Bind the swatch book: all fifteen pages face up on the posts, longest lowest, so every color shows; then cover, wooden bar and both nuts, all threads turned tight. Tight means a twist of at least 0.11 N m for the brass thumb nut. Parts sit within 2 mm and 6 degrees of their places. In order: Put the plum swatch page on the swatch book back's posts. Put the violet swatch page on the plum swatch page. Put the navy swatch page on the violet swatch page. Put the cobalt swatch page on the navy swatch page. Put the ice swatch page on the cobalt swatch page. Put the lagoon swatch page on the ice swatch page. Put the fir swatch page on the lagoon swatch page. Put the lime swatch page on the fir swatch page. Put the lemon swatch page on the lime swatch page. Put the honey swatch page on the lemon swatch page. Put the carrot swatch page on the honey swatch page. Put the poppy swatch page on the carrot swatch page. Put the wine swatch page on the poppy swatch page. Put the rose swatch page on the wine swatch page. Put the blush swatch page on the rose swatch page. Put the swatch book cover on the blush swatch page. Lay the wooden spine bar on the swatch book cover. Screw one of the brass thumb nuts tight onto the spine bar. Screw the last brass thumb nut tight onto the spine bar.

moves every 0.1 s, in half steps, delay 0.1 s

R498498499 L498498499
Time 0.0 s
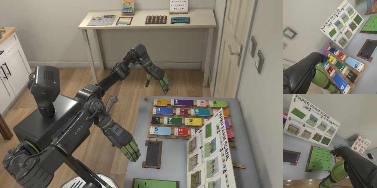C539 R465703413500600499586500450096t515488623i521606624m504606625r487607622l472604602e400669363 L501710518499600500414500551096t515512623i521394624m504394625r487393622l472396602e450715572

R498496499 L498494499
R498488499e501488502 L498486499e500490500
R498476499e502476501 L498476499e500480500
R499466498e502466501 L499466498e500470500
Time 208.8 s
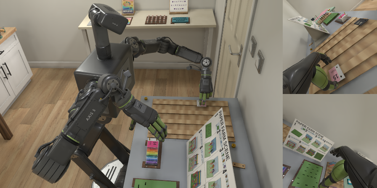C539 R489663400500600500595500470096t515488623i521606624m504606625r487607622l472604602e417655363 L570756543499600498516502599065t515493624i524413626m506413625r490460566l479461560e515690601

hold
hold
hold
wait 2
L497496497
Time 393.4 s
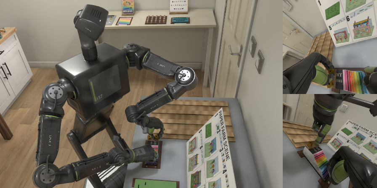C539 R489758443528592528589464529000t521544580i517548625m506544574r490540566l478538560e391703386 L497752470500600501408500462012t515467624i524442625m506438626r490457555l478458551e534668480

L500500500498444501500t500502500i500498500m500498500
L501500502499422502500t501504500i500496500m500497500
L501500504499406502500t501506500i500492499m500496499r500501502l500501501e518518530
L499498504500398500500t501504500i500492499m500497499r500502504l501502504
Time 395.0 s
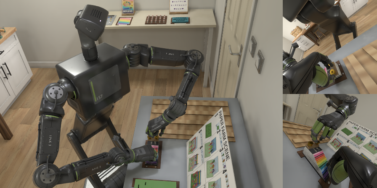C539 R489758443528592528589464529000t521544580i517548625m506544574r490540566l478538560e391703386 L497749471500600500600500495025t515473624i524433625m506433625r490460566l478461559e550676532

L496500499498408501500
L494504500498418501500e487510560
L494506500498434501500
L498508499498454501500
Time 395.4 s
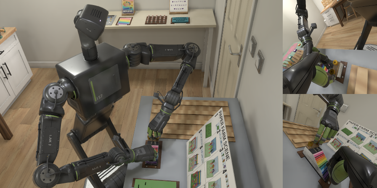C539 R489758444528592528589464529000t521544580i517548625m506544574r490540566l478538560e391703386 L496749471500600500578500562025t515473624i524433625m506433625r490460566l478461559e548675548

L498508499500474500500
L500506500
L498504501
hold
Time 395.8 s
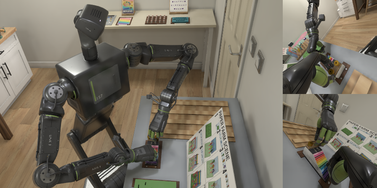C539 R489758443528592528589464529000t521544580i517548625m506544574r490540566l478538560e391703386 L496751471500600500557500582025t515473624i524433625m506433625r490460566l478461559e547678551

hold
Lm500501500
Lt500497500i500504500m500505500
hold
Li500504500m500505500
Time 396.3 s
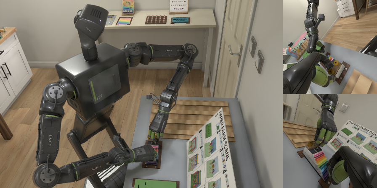C539 R489758443528592528589464529000t521544580i517548625m506544574r490540566l478538560e391703386 L496751471500600500557500582023t515472624i524433625m506435625r490460566l478461559e547678551

Lt500497500i500504500m501500500
Li500504501
Lt500500501i500504500
Lt500502501i500505500
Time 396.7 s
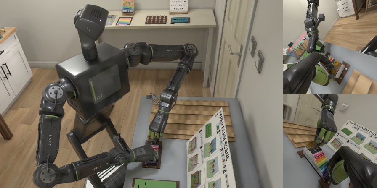C539 R489758443528592528589464529000t521544580i517548625m506544574r490540566l478538560e391703386 L496751471500600500557500582017t515470624i524439626m507436626r490460566l478461559e547678551

Li500506500m499500500
Li500506500
Lt500494499i499502499m499503499
Lt501487497i498504498m500506498r500499498l501500498
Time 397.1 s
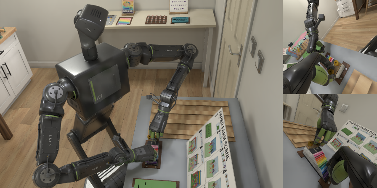C539 R489758443528592528589464529000t521544580i517548625m506544574r490540566l478538560e391703386 L496751471500600500557500582016t515471625i524445626m506436626r490460566l478461559e547678551

Lt501483495i498505497m500507497r500500497
L498498501500510500500t501488496i499505498m500505498l501500497
L498498501500528500500t500488497i499506498m500507498r500500497
L500498500500548500500t500489497r500500497l500500498
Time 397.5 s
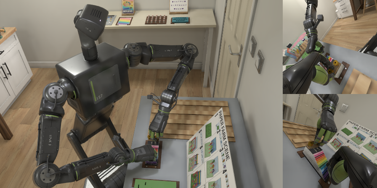C539 R489758444528592528589464529000t521544580i517548625m506544574r490540566l478538560e391703386 L496752471500600500562500579011t516467624i524445625m506438625r491460563l479460557e547677551

L498498501500564500500l500500498
L498498501499572498500r500500497l500500498
L501500502501586498500t500486496m499507497l500499498
L501498502502602499500t499484495i499507497r499499497l500499498
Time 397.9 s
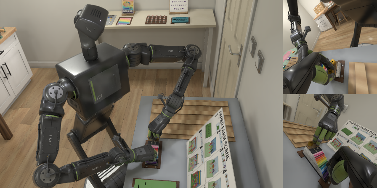C539 R489758443528592528589464529000t521544580i517548625m506544574r490540566l478538560e391703386 L497752471501600500591500541011t516468624i524445625m506439625r491460560l479460554e549675543

L500498500501612502500t500483494m500508496l500499498
L499498498500614500500t499484494i498507497l500499498
L498500499501614498500r500499499
L498500499501612498500t496485495m500507497l500499499e481500391
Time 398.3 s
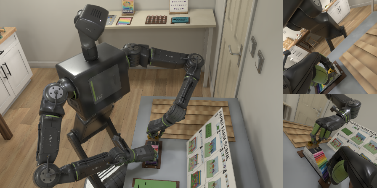C539 R489758443528592528589464529000t521544580i517548625m506544574r490540566l478538560e391703386 L497751471499600499592500461009t519466624i524444625m506440624r490459557l478459552e550677523

L499502498501594498500
L499500498501564498500t495485495m500508497r500499499
L498500499499544498500
L498500499499538498500
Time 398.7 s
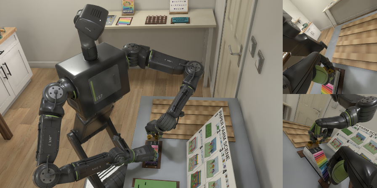C539 R489758443528592528589464529000t521544580i517548625m506544574r490540566l478538560e391703386 L497751471499600501554501416009t518466624i523445625m506439625r490458556l478458551e546677506

L496500499499538498500
L498500499499538498500e488494466
L496500499498558501500
L495500497498588501500t496485495i499506498m500509496r500499500
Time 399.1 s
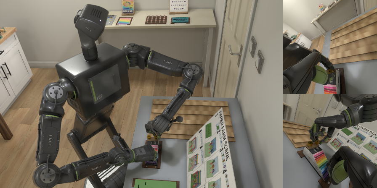C539 R489758443528592528589464529000t521544580i517548625m506544574r490540566l478538560e391703386 L498751471500600500526501403009t517466624i523446625m506438625r490458556l478458551e544677499

L495500497499608498500e471488438
L495502497499612498500
L494502500499612498500e472476448
L494500500499614498500
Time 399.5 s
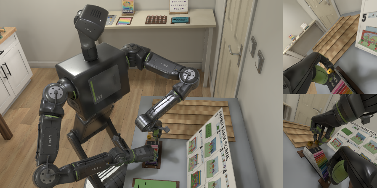C539 R489758443528592528589464529000t521544580i517548625m506544574r490540566l478538560e391703386 L497751470499600500450500413009t516466624i524446625m506438625r490457556l478458551e539674488

L494500502500596500500
L495500504500568500500
L495500504498538501500
L495500504498516501500
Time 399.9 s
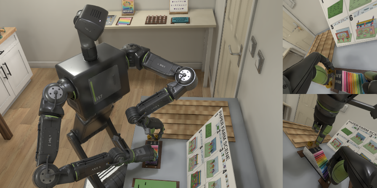C539 R489758443528592528589464529000t521544580i517548625m506544574r490540566l478538560e391703386 L497751470500600501409501458010t515467624i524446625m506438625r490457556l478458551e534669480

L497500503i499504499m499510496
hold
Lt497486495
L497500503498492501500t499493498i499502499m500505498
L497500503498480501500t500501500i500499500m501500500
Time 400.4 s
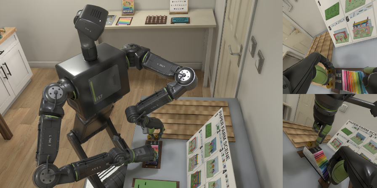C539 R489758443528592528589464529000t521544580i517548625m506544574r490540566l478538560e391703386 L497752470500600501408501462009t515466624i524446625m506438625r490457556l478458551e534668480

L499500504499458502500t500503500i500497500m501498500
L499500504499432502500t500504500i500496500m500496500
L499500504498410501500t500506500i501489500m500494500r500501502l500501502
L501500504500400500500t500504500i500488500m500494500r500503504l501502503
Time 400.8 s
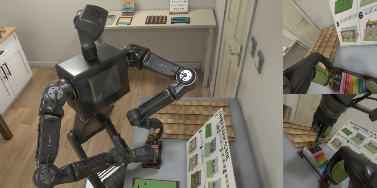C539 R489758443528592528589464529000t521544580i517548625m506544574r490540566l478538560e391703386 L497752470500600500419500441015t515469624i524444625m507435625r490457556l478458551e536671482

L502496506499394502500i500489499m500499500r500502506l501502506
L502490506498394501500i499496500m500503500l500501503e532510557
L501486504498394501500i499501500r500500503e531502560
L499486504498394501500m500502500r500500502l500500502e531502568
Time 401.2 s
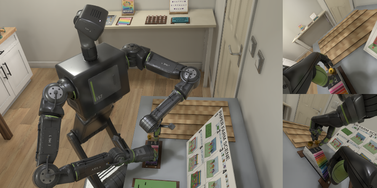C539 R489758443528592528589464529000t521544580i517548625m506544574r490540566l478538560e391703386 L497751470500600500492500400027t515473624i524430625m506431625r490459562l479460556e541675492

L499488504498394501500r500500502e530506579
L499492504499394502500r500500502e526508586
L497496505499394502500r500500502l500500502e522506592
L497500505500394500500
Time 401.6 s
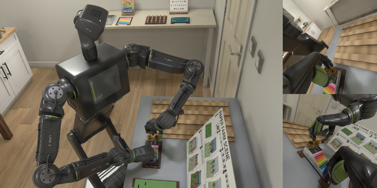C539 R489758443528592528589464529000t521544580i517548625m506544574r490540566l478538560e391703386 L497749471500600500566500425025t515474624i523433625m506433625r490459564l478460558e548676509

L497500505500396500500e513496596
L497498503498394501500l501501501
L496498501498394499500
L496498501498394499500
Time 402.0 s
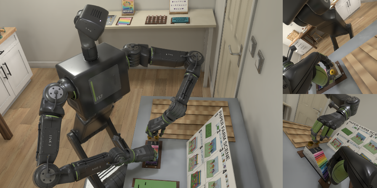C539 R489759443528592528589464529000t521544580i517548625m506544574r490540566l478538560e391703386 L497749471500600500600500496026t515474624i523433625m506433625r490460566l478461559e550676530

L494500502498400501500
L494502502498412501500
L496506499498428501500
L496508499498448501500
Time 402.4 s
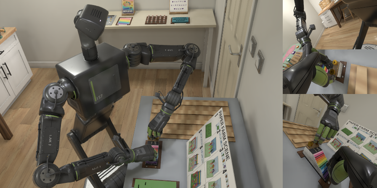C539 R489758444528592528589464529000t521544580i517548625m506544574r490540566l478538560e391703385 L496749471501600500577499564026t515474624i523433625m506433625r490460566l479461560e548675547

L498508499498470501500
L498508501500488500500
L498506501
hold
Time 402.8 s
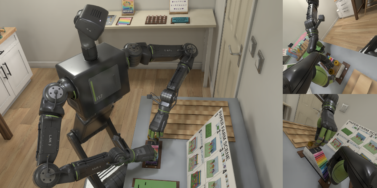C539 R489758443528592528589464529000t521544580i517548625m506544574r490540566l478538560e391703385 L496751471500600500558500582026t515474624i523433625m506433625r490460566l479461560e547678552

hold
hold
Lt500495500i500503500m500505500
hold
Li500503500m500505500
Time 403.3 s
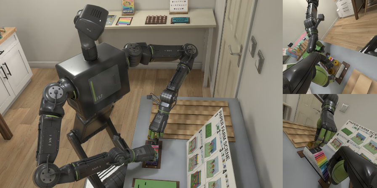C539 R489758443528592528589464529000t521544580i517548625m506544574r490540566l478538560e391703385 L496752471500600500558500582024t515473624i523433625m506434625r490460566l479461560e547678551

Lt500496500i500504500
Lt500501500m500500499
Li500504500
Li500504501
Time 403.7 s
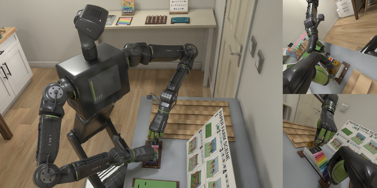C539 R489758443528592528589464529000t521544580i517548625m506544574r490540566l478538560e391703385 L496752471500600500558500582017t515470625i523439625m506437625r490460566l479461560e547678551

Li500504500
Li500505500
Lt500499500i500502499
Lt501494499i500503499m500502500l500499499
Lt501491498i499504498m500503499r500500497l500500497
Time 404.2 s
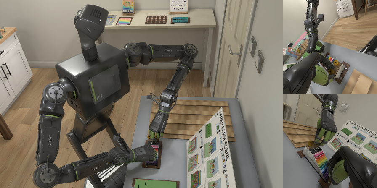C539 R489758443528592528589464529000t521544580i517548625m506544574r490540566l478538560e391703385 L496752471500600500558500582016t515470624i524442626m506437625r490460566l479461560e547678551

L498498501500508500500l501500497
L498498501500524500500t501492498i499505499m500503499r500500497l501500497
L498498501500544500500t501491497i499505498m500504498r500500497l501499497
L498498501500562500500t500490497i499506498e509496462
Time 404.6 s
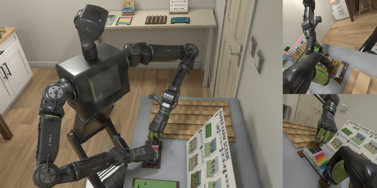C539 R489758443528592528589464529000t521544580i517548625m506544574r490540566l478538560e391703385 L496752471500600500567500574013t516468624i524443625m506438625r490460562l479461556e547677550

L500498500502572499500t500489497i499507498m500505498r500500497l500500498
L500498500502582499500t500488497m500506499r500500497l500500498
L500498500500598500500m499506498l500500498
L498498501500608500500t500486496i498507497m499507498r499499498l500499498
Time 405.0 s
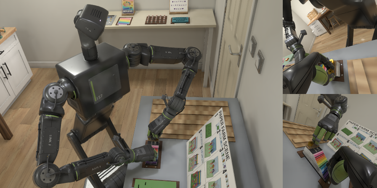C539 R489758443528592528589464529000t521544580i517548625m506544574r490540566l478538560e391703386 L497752471500600500597500526012t516468624i524444625m507438625r491460559l479460553e549677540

L500498500500612500500t500484495i498508497r499499498e498502392
L500498500502612499500l500499499
L500500500501614498500t497484495r500499499l500499499
L498502501501600498500
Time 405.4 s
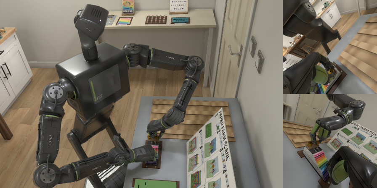C539 R489758443528592528589464529000t521544580i517548625m506544574r490540566l478538560e391703386 L497751471499600500584501446010t518467624i524444625m505440625r490459557l479459552e549678519

L498500499499572498500e483494432
L498500499499548498500t497485495m501507497r500499499
L498500499499538498500
L498500499499536498500
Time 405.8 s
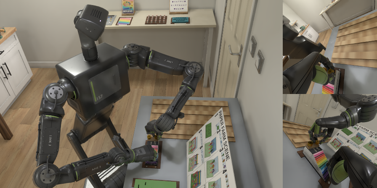C539 R489758443528592528589464529000t521544580i517548625m506544574r490540566l478538560e391703386 L497751471499600500548501412010t516467624i524445625m506438625r490458556l478459551e546678504

L498500499499538498500
L498500499499552498500
L498500499499582498500e477490446
L496500499499604498500
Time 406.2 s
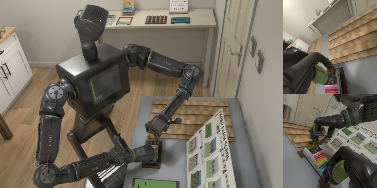C539 R489758443528592528589464529000t521544580i517548625m506544574r490540566l478538560e391703386 L497751470499600500513500401010t515467624i524445625m507438625r490458556l478459551e543677498

L496500499499612498500
L496500499499612498500e470470444
L496500499499612498500e472460448
L494500502500602500500
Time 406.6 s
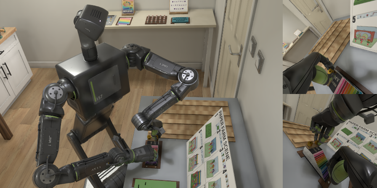C539 R489758443528592528589464529000t521544580i517548625m506544574r490540566l478538560e391703386 L497751470500600500436500423010t515467624i524445625m507438625r490458556l478459551e537673485

L494500502500574500500
L497500503498544501500
L497500503498520501500
hold
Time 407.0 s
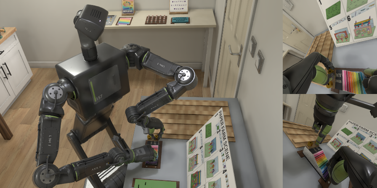C539 R489758443528592528589464529000t521544580i517548625m506544574r490540566l478538560e391703386 L497752470500600501408500461010t515467624i524445625m507438625r490458556l478459551e534668480

hold
L499500502498488501500t499489496i499505498m499507497
L499500502498470501500t499496499i499502499m500503499
L499498504498446501500t500501500i500499500m500499500
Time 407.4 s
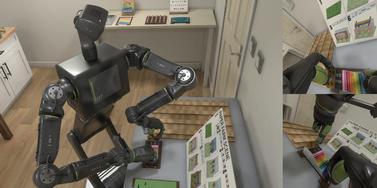C539 R489758443528592528589464529000t521544580i517548625m506544574r490540566l478538560e391703386 L497752470500600500410500456011t514467624i524445625m506437625r490458556l478459551e534668480

L499500504499422502500t501503500i500497500m500497500
L499500504499404502500t501504500i500495500m500496500
L501498504498398501500t501506500i501489500m500495500r500502503l501502502
L502494506500396500500t501504500i500489500m500497500r500502506l500502505e527512546
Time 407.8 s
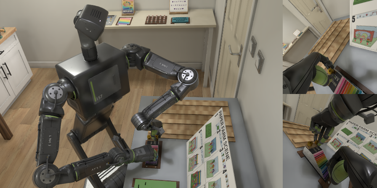C539 R489758443528592528589464529000t521544580i517548625m506544574r490540566l478538560e391703386 L497752470500600500452500412019t515471624i524440625m507433625r490458556l478459551e537672485

L500488506501394502500i499491500m500501500r500501505l501502505
L499484504498394501500i499498500m500502500r500500503l500501503
L499486504498394501500i499502500r500500502l500500502e533502574
L499492504498394501500r500500502l500500502e531498580
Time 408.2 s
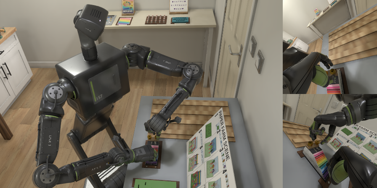C539 R489758443528592528589464529000t521544580i517548625m506544574r490540566l478538560e391703386 L497749471500600500530500405027t515474624i524431625m507433625r490460562l479461556e543675497

L499494504498394501500r500500502e527500588
L497498505498396501500r500500502l501500502
L497498503498396501500r500500502
L497498503500394500500r500500502e510500601
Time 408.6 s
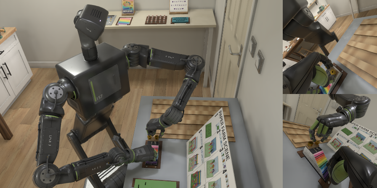C539 R489758443528592528589464529000t521544580i517548625m506544574r490540566l478538560e391703386 L497749471500600500590500455026t515474624i523433625m507433625r490460564l479461559e549675516

L497498503498394501500l500500501
L497500503498396501500e498490595
L496500501498400501500
L496500501498408501500
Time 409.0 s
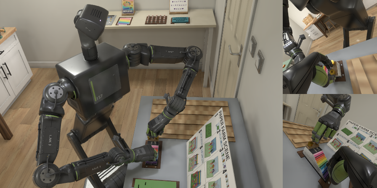C539 R489758443528592528589464529000t521544580i517548625m506544574r490540566l478538560e391703386 L497749471501600500595499533026t515474624i523433625m507433625r490460566l479461560e550674537

L494502502498418501500
L494506500498434501500e487520546
L495508497498454501500
L498510499500474500500
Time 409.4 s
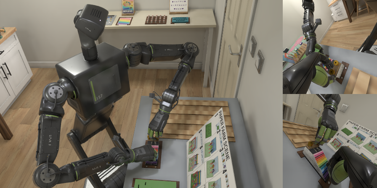C539 R489758443528592528589464529000t521544580i517548625m506544574r490540566l478538560e391703386 L496750471500600500563500577026t515474624i523433625m507433625r490460566l479461560e548675550

L500508500500490500500
hold
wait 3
Lt500496500i500505500m500505500
hold
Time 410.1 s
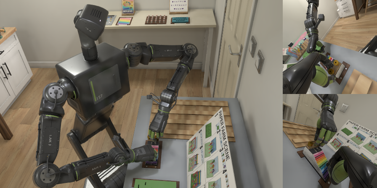C539 R489758443528592528589464529000t521544580i517548625m506544574r490540566l478538560e391703386 L496751471500600500557500582026t515474624i523433625m507433625r490460566l479461560e547678552

Lt500496500i500505500m500506500
Lt500496500i500505500m500501500
Li500505500
Lt499501500i500505500
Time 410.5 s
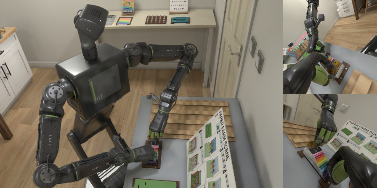C539 R489758443528592528589464529000t521544580i517548625m506544574r490540566l478538560e391703386 L496751471500600500557500582017t516470624i523439625m507437626r490460566l479461560e547678552

Li500505500
Lt500495499i500502499m500504499
Lt501488497i499504498m499507497r500500498l500500498
Lt501487496i499505497m499507497r500500497l501500497
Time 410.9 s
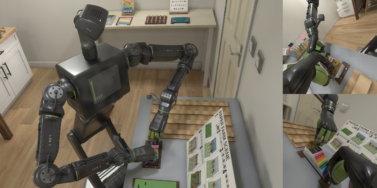C539 R489758443528592528589464529000t521544580i517548625m506544574r490540566l478538560e391703386 L496751471500600500557500582015t515470624i524443626m507437626r490460566l479461560e547678552

L498498501500504500500t501488497
L498498501500518500500i499505498r500500497l501499497
L498498501500538500500t500489497m500507497r500500497
L498498501502558499500t500488496l500500498
